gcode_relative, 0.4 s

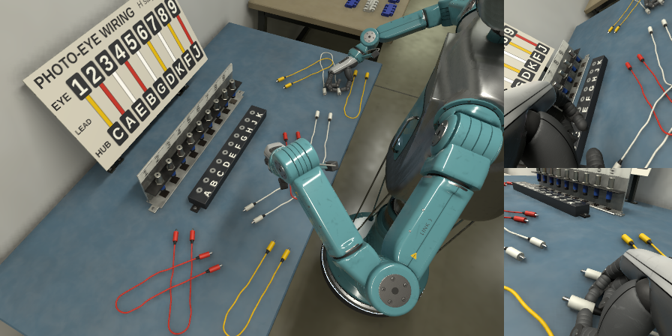R 382 -267 -3, -24 52 -82, 91 42 0, 1, tips 18 34 105, 19 57 107, 6 44 72. L 391 322 194, 0 0 -100, -70 71 0, 14, tips 17 -26 107, 17 -68 107, 6 -43 75. Base. Camera 225 806 909, 26 -54 -80, -90 -43 0

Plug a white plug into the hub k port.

T1 G91 G1 X0.8 Y0.8 Z19.5 A-0.5 B-0.2 C0.0 S0.0
T1 M100 (thumb) 0.2 1.2 0.0
T1 M100 (index) 0.1 -1.5 0.0
T1 M100 (middle) 0.1 0.1 -3.7
T2 G91 G1 X0.0 Y0.0 Z0.0 A0.0 B0.0 C0.0 S14.0
